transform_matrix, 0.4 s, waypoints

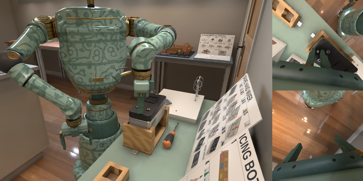R 387 -140 717, 0 0 -100, 0 100 0, 110. L 579 112 975, 0 -1 -100, -97 26 0, 18. Base. Camera 1118 -67 1283, -88 27 -38, 29 96 0
right matrix: -1.000 0.000 -0.002 0.387 0.000 1.000 0.002 -0.140 0.002 0.002 -1.000 0.717; gripper: 0.110
left matrix: -0.260 -0.965 -0.005 0.579 -0.965 0.260 -0.009 0.112 0.010 0.002 -1.000 0.975; gripper: 0.018
base: 0.000 0.000 0.000

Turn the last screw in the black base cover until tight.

right matrix: -1.000 0.000 -0.001 0.386 0.000 1.000 0.002 -0.139 0.001 0.002 -1.000 0.716
left matrix: -0.310 -0.951 -0.006 0.579 -0.951 0.310 -0.009 0.111 0.010 0.003 -1.000 0.975; gripper: 0.000
